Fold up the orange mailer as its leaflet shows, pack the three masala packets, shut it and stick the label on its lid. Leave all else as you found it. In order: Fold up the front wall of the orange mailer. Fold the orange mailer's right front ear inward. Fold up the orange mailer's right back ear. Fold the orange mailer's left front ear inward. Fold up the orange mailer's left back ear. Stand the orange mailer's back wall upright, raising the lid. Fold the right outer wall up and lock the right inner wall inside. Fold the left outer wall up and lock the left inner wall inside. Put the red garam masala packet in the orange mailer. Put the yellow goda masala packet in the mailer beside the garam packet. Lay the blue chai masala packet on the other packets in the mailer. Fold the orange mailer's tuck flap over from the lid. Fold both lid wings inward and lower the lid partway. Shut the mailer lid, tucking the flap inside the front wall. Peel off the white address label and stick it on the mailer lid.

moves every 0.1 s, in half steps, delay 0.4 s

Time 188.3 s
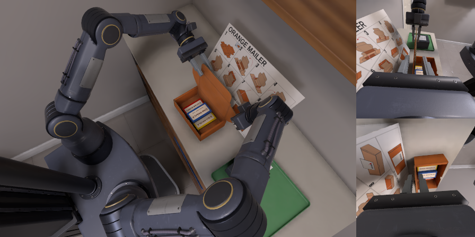C566 R548679325477592533415498447003e520597244 L522661366549534420415498447019e441604368

L489500494524500463500
L488502493529500457500
L489502494530500455500
L489504494529500454500e477484500
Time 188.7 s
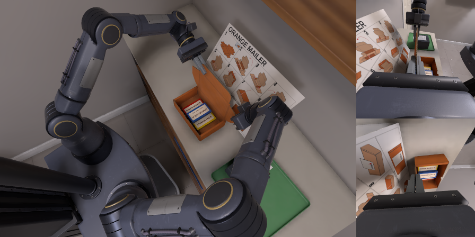C566 R548679325477592533415498447002e520597244 L522661366551534421415504447002e440603368

L489504494530500452500
L491506495529500454500
L491506495529500454500
L492508497529500454500
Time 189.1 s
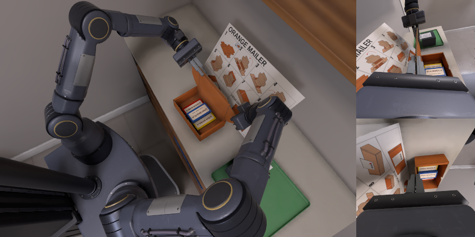C566 R548679325478592534415499447002e520597244 L520662365562531428423542452002e434597368

L492508497530500452500
L494508498529500454500
L494508498529500454500
R497500498502500501500 L494510498529500454500e502522520
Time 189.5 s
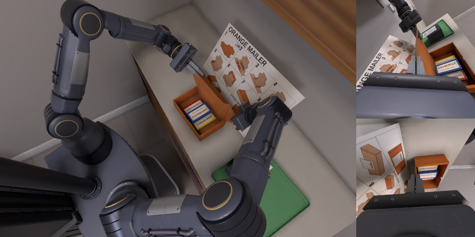C566 R548679325478592533415499447002e520597244 L518663364571523434443574464002e429596370

L496510499530500452500
L498510499530500452500
R498500499 L498510499529500454500
L498510499529498454500
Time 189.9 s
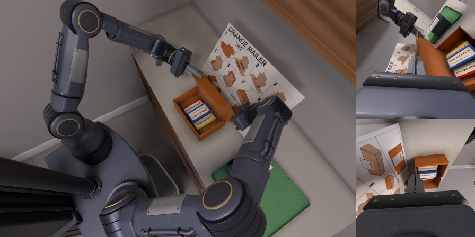C566 R548679325478592533415499447002e520597244 L517665363577512437471594482002e427599374

L500510500529498454500
L502508501529500454500
L502508501528500456500
L500504500519498469500
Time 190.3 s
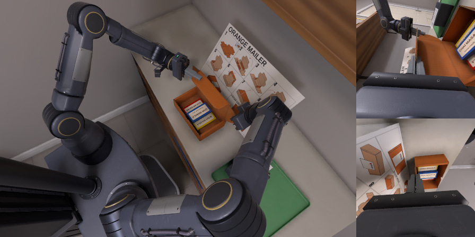C566 R548679325478592534415499447002e520597244 L517668363579498438505600503002e428606379

L498500499506498489500
L497494498487500520500
L496488499471500546500e494456475
L497484498463498560500e493444467
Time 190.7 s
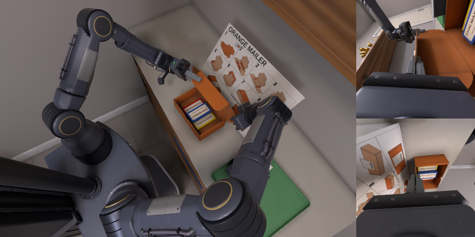C566 R548679325478592534415499447001e520597244 L518670363576487437533592520002e430614384

L498484499464498558500e492450468
L498490499476500537500
L497496500
hold
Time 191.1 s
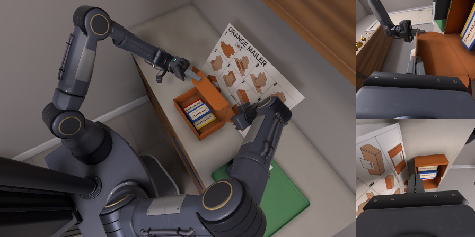C566 R548679325478591534415499447002e520597244 L517668363579498438506600504002e428606379

L498498499
hold
hold
hold
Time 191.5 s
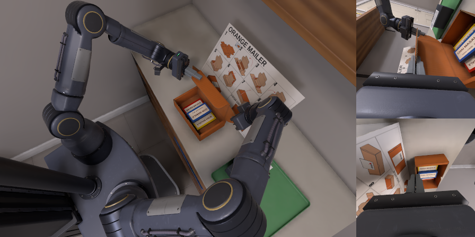C566 R548679325477591534415499447001e520597244 L517667363578504438489599493002e428603377

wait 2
L497494498495500509521
L494492501488500518528
L490490503485500522500
L485490509487500520532
L480490512490500515500
L479492514493500512500
R498500499 L470492522498504506500
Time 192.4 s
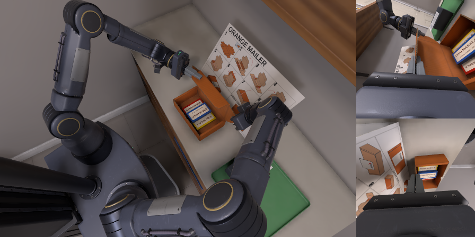C566 R548679325477591534415499447001e520597244 L517666363578509438478597486008e427600375

L461490530507508498500
L463490527520520491500
L474492517535532485500
L483494509541538484500
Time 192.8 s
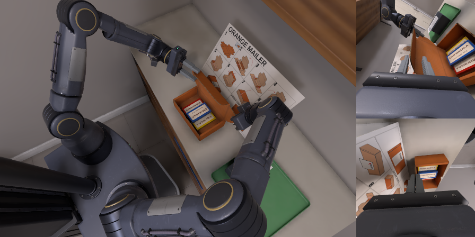C566 R548679325477591534415498447001e520597244 L512664367576513437469593482034e424598375

L487494507542540482500
L488494506542540482500
L491494505542540482500
L489496507542540482500
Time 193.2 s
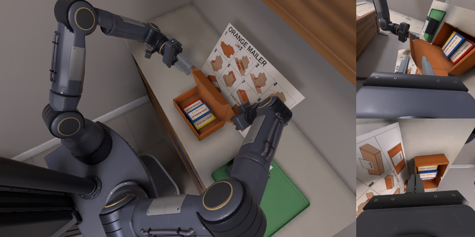C566 R548679325477591534415498447001e520597244 L506663372564521426477597508034e424599376

L491496508541540481500e527506488
L491498511541538481500
L493500512542538482500
L493502515542538482500
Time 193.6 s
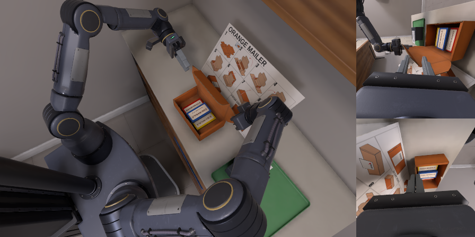C566 R548679325477591534415498447001e520597244 L504662374545539419498591542034e427600375

L493506518541538481500
L495510522541538481500
L496512525541538481500
L498516529542538480500
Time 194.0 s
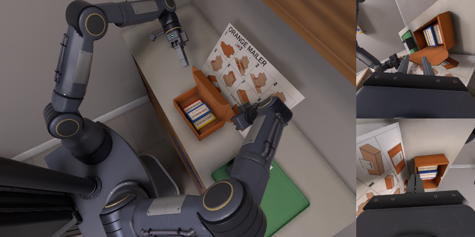C566 R548679325477591534415498447001e520597244 L502662377528558423525573564034e431600372

L499522533541538477500
L502528540540538476500
L503532541539538477500
L507536539540538476500
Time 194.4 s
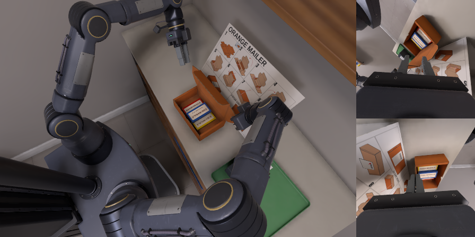C566 R548679325477591534415498447001e520597244 L502665382518576437553546571034e434599370

L512536530537536476500
L521530499525524484500
L529522467512510494500
L529514454504502498500
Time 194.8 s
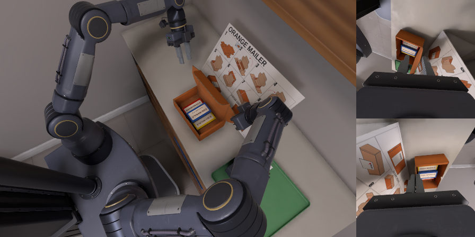C566 R548679325477591534415498447001e520597244 L503672391518588456578515561034e434599369

L526510457501500498466
L514504476
L504502488e512502492
L498502499
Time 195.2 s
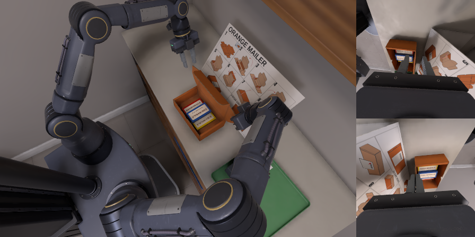C566 R548679325477591534415498447001e520597244 L509677387520591465585502553034e436597366

L498502499
hold
L497500498
hold
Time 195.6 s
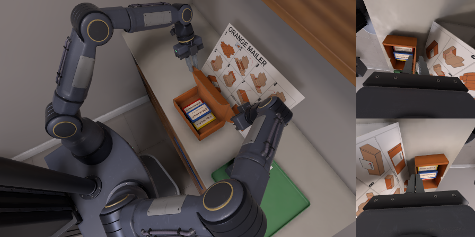C566 R548679325477591534415498447001e520597244 L511679384520591465585502553003e437597364

hold
hold
Re516516490
Re527530476
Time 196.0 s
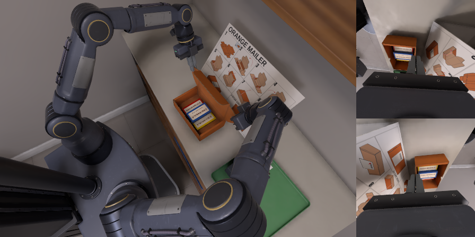C566 R548679325477591534415498447001e520597244 L511679384521591465585502553002e437597364

R498502499500500500500e532540472
Re531542474
Re530544475
Re531550476
Re531554476
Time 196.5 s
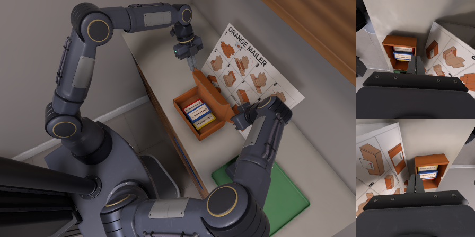C566 R548679325477591534415498447002e524602240 L511679384520591465585502553002e437597364

Re530558478
Re529562482
Re528566484
Re527570488
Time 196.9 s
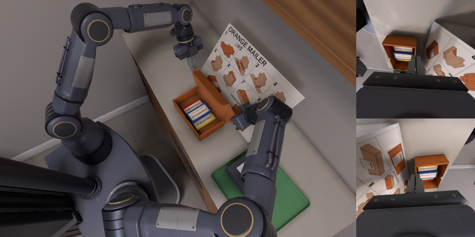C566 R548679325478592533415498447002e530611235 L511679384520591465585502553002e437597364

Re525572491
R497502500e520562498
Re511538499
hold
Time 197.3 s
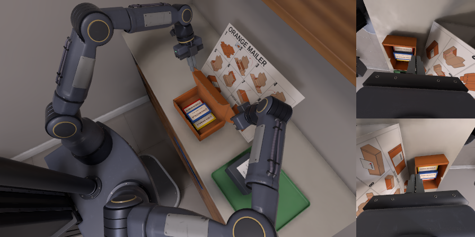C566 R548679325478592533415498447002e535623231 L511679384520591465585502553002e437597364

hold
R488502498504514501500 L492500497501486498500
R482504496506528499500 L488502493502472497500
R478504495507534498500 L484500488502466497500
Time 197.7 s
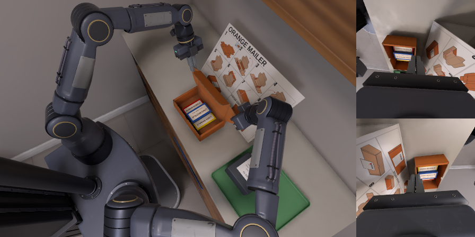C566 R548679325478592533415498447001e537630231 L511679383520591465585502553002e437597364

R480506497507536498500 L484500488502464497500
R481506498506534499500e488482473 L487502487502466497500
R481506498506536499500e487480477 L487502487502466497500
R480506499507536498500e487474482 L490502487501466496500
